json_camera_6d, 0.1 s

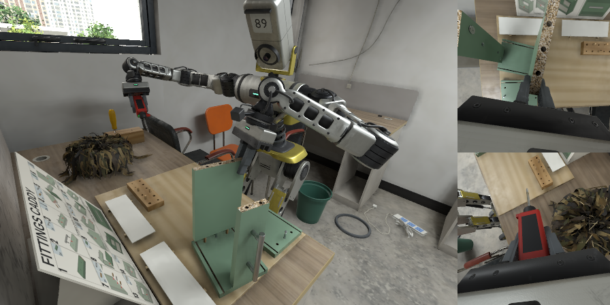R -400 -194 1026, 23 97 -6, -87 18 -46, 42. L 27 40 593, -35 90 24, -50 -40 77, 16. Base. Camera 533, 6 -90 -43
{"right": {"position": [-0.400, -0.194, 1.026], "rotation": [0.438, -0.159, -0.885, -0.869, 0.175, -0.462], "gripper": 0.042}, "left": {"position": [0.027, 0.040, 0.593], "rotation": [-0.789, -0.153, -0.595, -0.502, -0.397, 0.768], "gripper": 0.016}, "base": [0.000, 0.000, 0.000]}

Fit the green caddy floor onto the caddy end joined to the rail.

{"right": {"position": [-0.400, -0.195, 1.026], "rotation": [0.438, -0.160, -0.884, -0.869, 0.175, -0.462], "gripper": 0.032}, "left": {"position": [0.027, 0.045, 0.595], "rotation": [-0.787, -0.159, -0.596, -0.502, -0.397, 0.768], "gripper": 0.000}, "base": [0.000, 0.000, 0.000]}
